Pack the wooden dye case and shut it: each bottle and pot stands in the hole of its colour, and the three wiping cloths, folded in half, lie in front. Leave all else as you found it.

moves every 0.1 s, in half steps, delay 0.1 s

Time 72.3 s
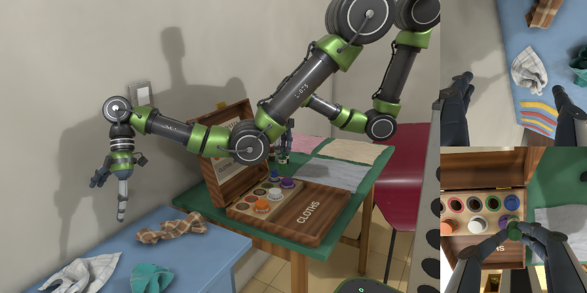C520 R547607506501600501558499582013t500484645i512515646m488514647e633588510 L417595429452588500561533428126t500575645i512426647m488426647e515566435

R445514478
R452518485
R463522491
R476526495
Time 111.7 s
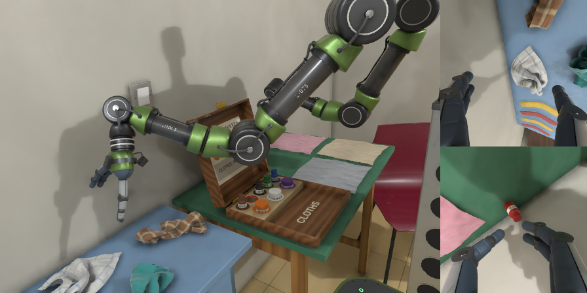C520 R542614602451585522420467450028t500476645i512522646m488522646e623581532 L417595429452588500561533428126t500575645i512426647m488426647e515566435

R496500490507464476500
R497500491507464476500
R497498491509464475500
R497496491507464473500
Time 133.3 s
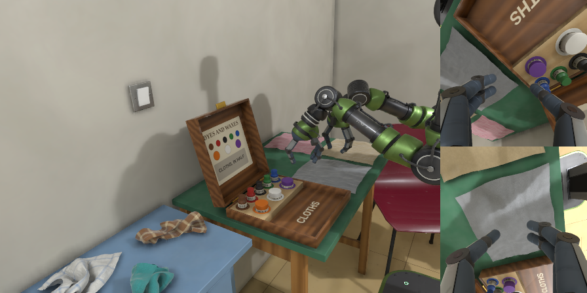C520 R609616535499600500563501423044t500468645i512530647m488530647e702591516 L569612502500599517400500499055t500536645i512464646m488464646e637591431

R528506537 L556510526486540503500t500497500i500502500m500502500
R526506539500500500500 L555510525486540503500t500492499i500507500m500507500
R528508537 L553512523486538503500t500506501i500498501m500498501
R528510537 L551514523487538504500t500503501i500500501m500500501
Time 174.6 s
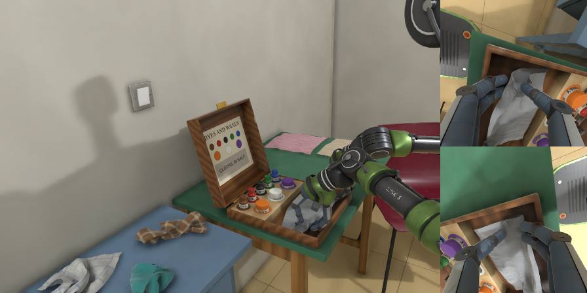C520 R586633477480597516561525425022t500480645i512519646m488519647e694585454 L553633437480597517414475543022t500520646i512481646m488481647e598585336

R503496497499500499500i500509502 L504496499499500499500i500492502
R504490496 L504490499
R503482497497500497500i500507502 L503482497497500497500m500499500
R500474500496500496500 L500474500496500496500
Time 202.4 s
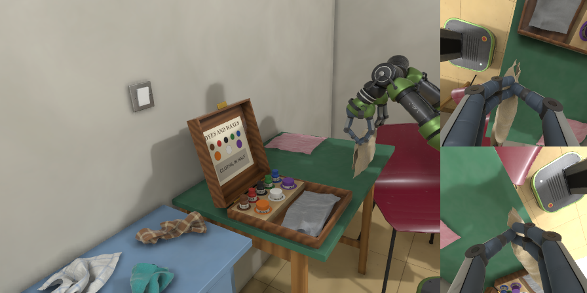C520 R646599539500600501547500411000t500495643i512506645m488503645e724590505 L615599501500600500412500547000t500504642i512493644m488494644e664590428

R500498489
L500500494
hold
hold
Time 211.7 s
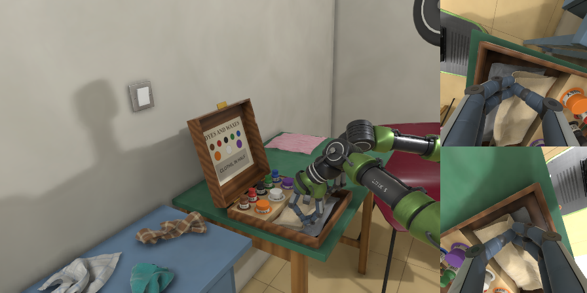C520 R582632478489599508549513414000t500495643i512506645m488503645e682589451 L552632439490599508411487544000t500504642i512493644m488494644e601588346

L501500499
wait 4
R501500501
hold
hold
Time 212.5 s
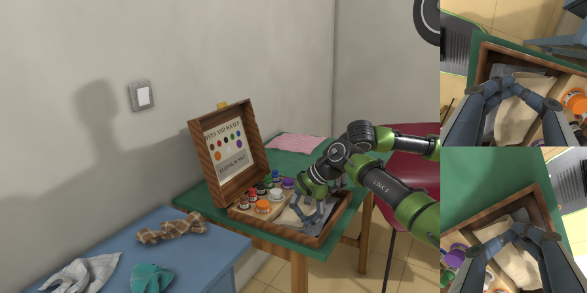C520 R582632478489599508549513414000t500495643i512506645m488503645e682589451 L552632439489599509411486544000t500504642i512493644m488494644e602588345

R503500500
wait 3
Rt500514492i500491495m500489494 Lt500490495i500509496m500509496
Rt500503497i500499499m500500498 Lt500500499i500501499m500500499
Rt500490501i500509501m500512501 Lt500512503i500491502m500491502
Rt500485502i500513502m500516501 Lt500516504i500488502m500488502
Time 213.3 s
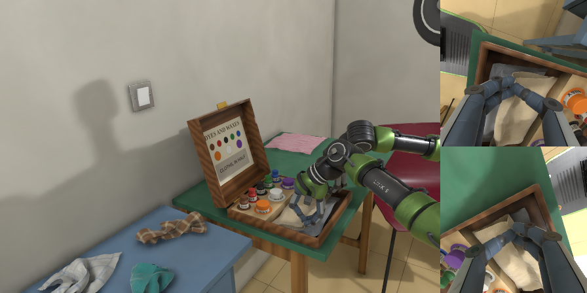C520 R582632478489599508549513414000t500494643i512508644m488506645e682589451 L552632439489599509411486544000t500506642i512492644m488492644e602588345

Rt500484503i500514503m500516502 Lt500517504i500488502m500487502
Rt500491502i500508502m500509501 Lt500509502i500493501m500493501
Rt500497501i500503501 Lt500503501
Rm500501500
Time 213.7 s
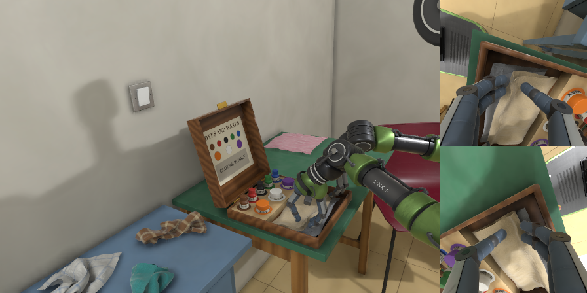C520 R582632478489599508549512414023t500480646i512520647m488520647e682589451 L552632439489599509411486544023t500520646i512481646m488481646e602588345

R501498499i500499500m500499500 L501498499t500499500
R501496499 L501496499
R503492497m500499500 L503492497t500500499
R504486496m500501500 L504488496
R504482496t500499500i500501500 L506482497t500501500m500499500
R504476496 L504476499499500499500
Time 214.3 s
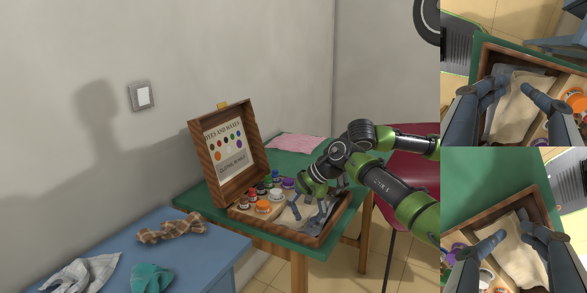C520 R583630478489599508549513414022t500480646i512519647m488520647e683589451 L552630439489599509411486544023t500520645i512481646m488481646e602588345

R501474499499500499500t500497500i500503500m500503500 L501472499t500503500i500497500m500497500
R499470501497500497500 L499470501497500497500
R494468506496500496500t500495500i500505500m500505500 L494468506496500496500t500505500i500495500m500495500
R491468508497500494500 L491468508494500494500
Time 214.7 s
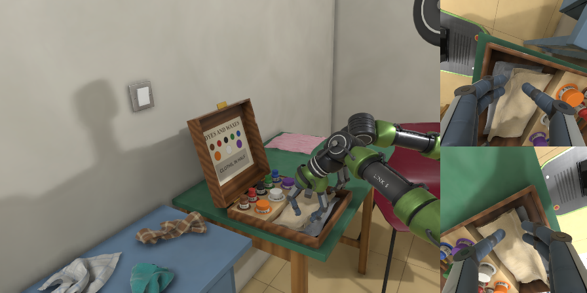C520 R583625478491599507549511414028t500476646i512522647m488522647e681589451 L552625439491599507411488544029t500523645i512478647m488478646e601589347

R487466510496500493500t500495500i500506500m500505500 L486466511494500494500t500505500i500495500m500494500
R486466511496500493500 L486466511494500494500t500504500i500496500m500496500
R486466511494500494500t500495500i500505500m500505500 L486466511494500494500t500505500i500495500m500495500
R487470510494500494500 L487468510496500493500
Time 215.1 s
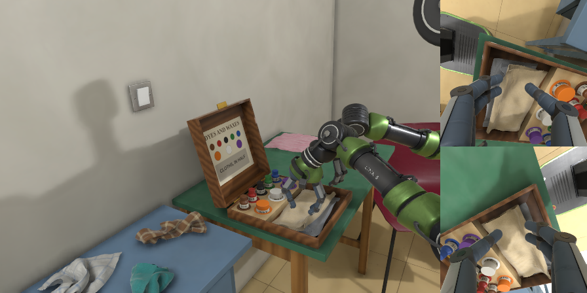C520 R580620480494600504550507413039t500471646i512528647m488527647e674590451 L550620441494600504411493544039t500529645i512473647m488472647e599590354

R491474508496500496500i500503500m500503500 L490474507497500494500t500503500i500497500m500497500
R494482506497500494500 L493482504497500497500
R497488503 L497488503
hold
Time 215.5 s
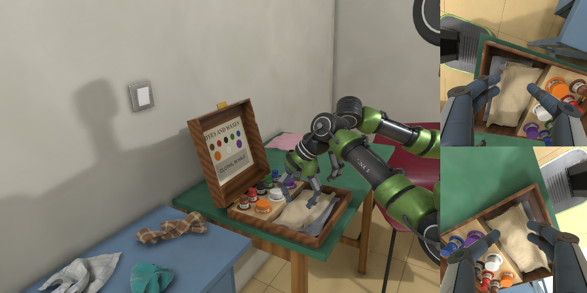C520 R579616481498600502550503413044t500469646i512530647m488530647e669591452 L548616442497600502410496544045t500531645i512470647m488470647e598591358

hold
hold
hold
B500498500
B500491498
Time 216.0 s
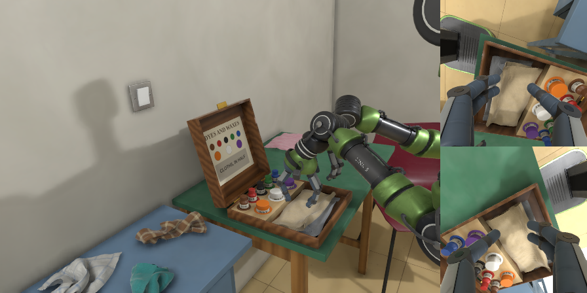C520 R579616481498600502550503413044t500469646i512530647m488530647e669591452 L548616442497600502410496544045t500532645i512470647m488469647e598591359

B501480496
B502469494
B502459493
B502451491
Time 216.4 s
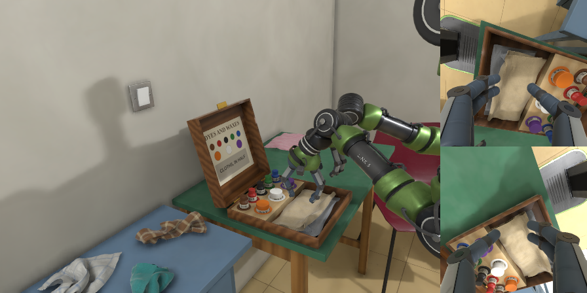C520 R587616491498600503548503413044t500469646i512530647m488530647e677591461 L555616453497600503411496545045t500532645i512470647m488469647e604591369

B502444489
B502438487
B502433487
B502430487
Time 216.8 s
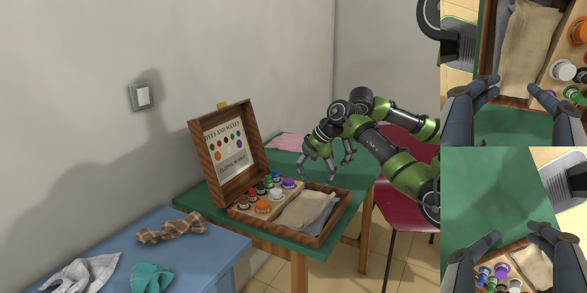C520 R605616513498600503545503411044t500469646i512530647m488530647e694591480 L573616476497600503413496549045t500532645i512470647m488469647e618591390

B502429486
B502429486
B503432486
B503435487
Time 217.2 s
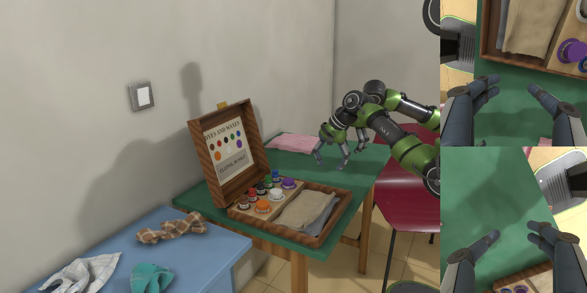C520 R628616539498600502542503409044t500469646i512530647m488530647e715591501 L594616502497600502415496552045t500532645i512470647m488469647e636591415

B502440488
B502447490
B502455491
B501464493
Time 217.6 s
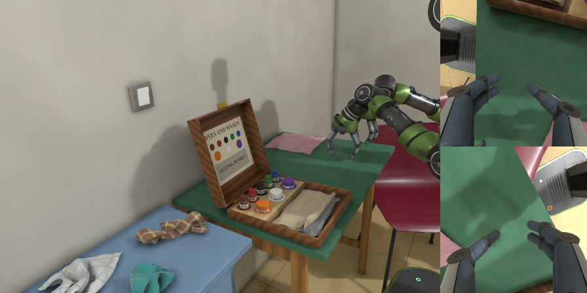C520 R647616557498600502539503408044t500469646i512530647m488530647e732591517 L612616522497600502416496555045t500532645i512470647m488469647e650591433

B501474495
B501485497
hold
hold
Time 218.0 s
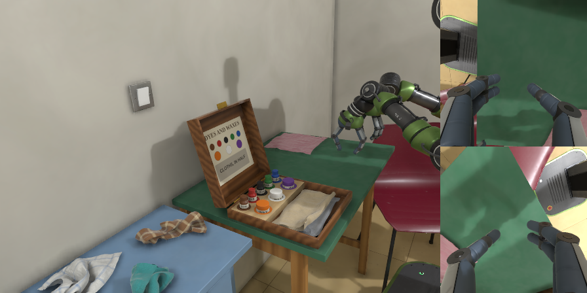C520 R653616563498600502538503408044t500469646i512530647m488530647e738591522 L617616529497600502417496556045t500532645i512470647m488469647e655591439

hold
hold
hold
R501498507 L503498506
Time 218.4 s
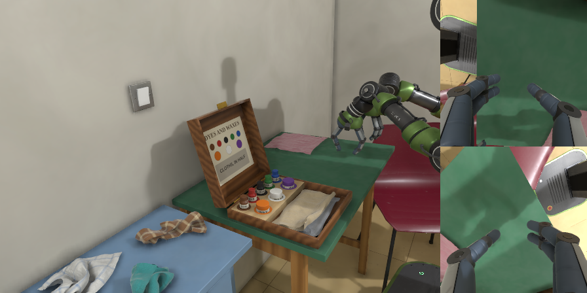C520 R652616563498600503538503408044t500469646i512530647m488530647e738591522 L616616528497600503417496555045t500532645i512470647m488469647e655591439

R497496511 L497496511
R490492521500498500500 L490492518
R483488531t500499500m500501500 L484488529t500501500i500499500m500499500
R475482546 L478482544499498499500
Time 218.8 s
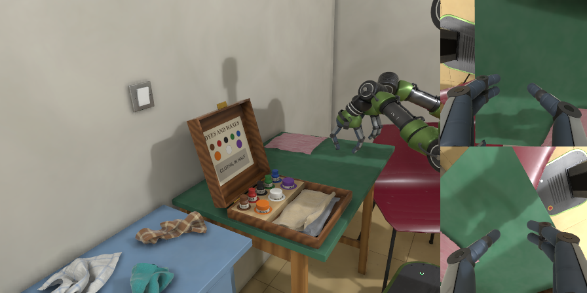C520 R651615566498600502539503408044t500469646i512530647m488530647e735591523 L615615531497600503417496556045t500532645i512470647m488469647e654591442

R471478559500496500500t500498500i500501500m500502500 L474478556i500498500
R465474570499496499500m500501500 L469476566t500501500m500499500
R462474579499496499500i500502500m500501500 L466474574499500499500t500501500m500499500
R459472581499496499500m500501500 L463472577
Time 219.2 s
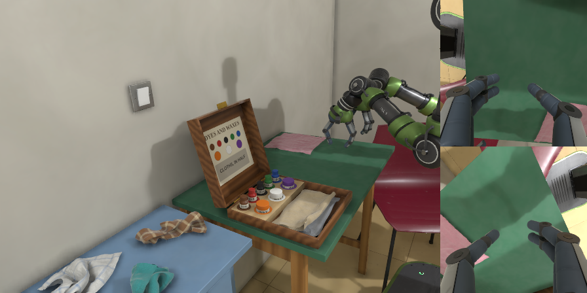C520 R645612577499600501541502409047t500467646i512531647m488531647e725591527 L610612542498600502416497555047t500533645i512468647m488468647e650591456

R461470583500496500500t500499500 L463470577t500501500i500499500m500499500
R459470581500494500500m500501500 L463470577500498500500t500501500m500499500
R459470581t500499500i500501500m500501500 L463470577499498499500t500502500i500499500m500498500
R459470581500496500500m500501500 L463470577t500501500i500499500m500499500
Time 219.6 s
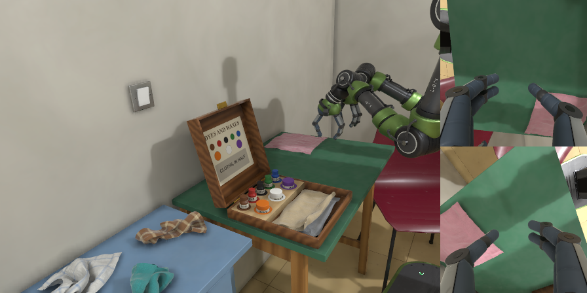C520 R638607592499600501543501410049t500466646i512532647m488532647e713588535 L604607555499600501416499554049t500534645i512468647m488468647e645588471

R459472581500496500500t500499500i500502500m500502500 L461472577t500501500i500498500m500499500
R458474583500494500500 L461474577t500501500m500499500
R456476581m500501500 L461476577501498499500i500499500
R456478581500496500500 L461478577
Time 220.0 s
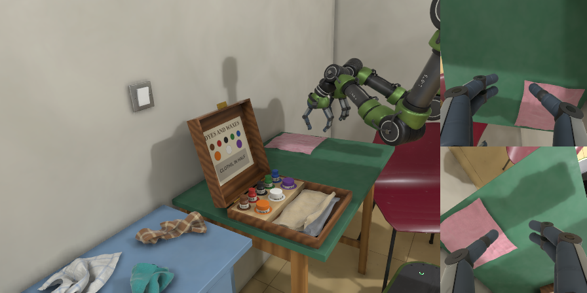C520 R630603606500600500546500411051t500466646i512534647m488534647e703583545 L597603569500600500416500554051t500535645i512466647m488467646e639582485

R456480581500496500500 L461482577
R455484583500496500500 L458486577
R453488581500496500500 L458488577
R452492583501496501500 L458490577500498500500
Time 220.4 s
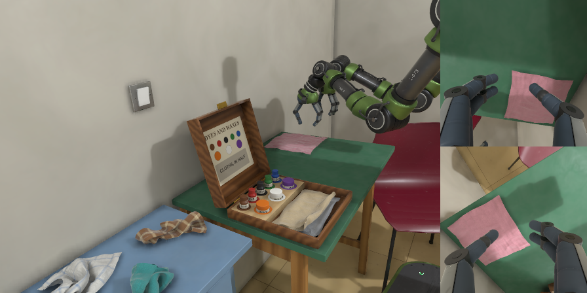C520 R622600620500600499548499412051t500466646i512534647m488534647e693576555 L590600583500600500415500553051t500535645i512466647m488466646e634575497

R452492580501496501500 L458492577
R453492581501496501500 L455492577
R452492580501496501500 L456492576
R455492577501496501500 L458492571
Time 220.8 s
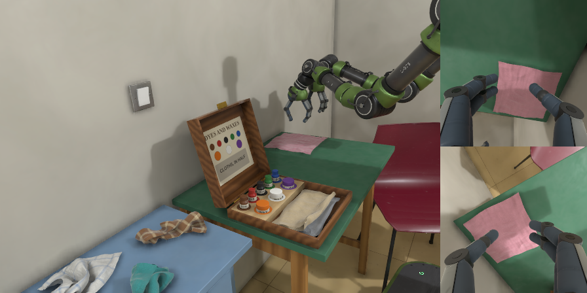C520 R614599635500600499550499413051t500466646i512534647m488534647e686567565 L582599596501600499415501553052t500535645i512466647m488466646e628564509

R458492571501496501500 L461492566
R465492559501496501500 L468492556
R472494546 L474494545501498501500
R481494532501498501500 L484496529
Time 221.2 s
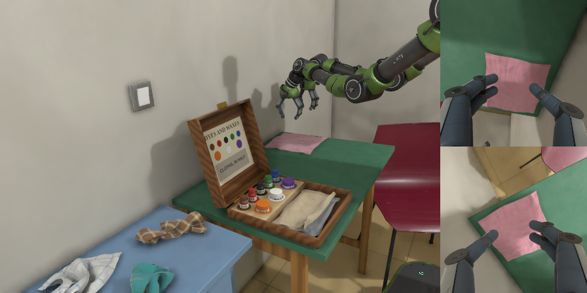C520 R607599646500600499552499414051t500466646i512534647m488534647e680557573 L576598607500600499415501553052t500535645i512466647m488466646e624552518

R488496520 L490496518
R494496508 L494496508
hold
hold
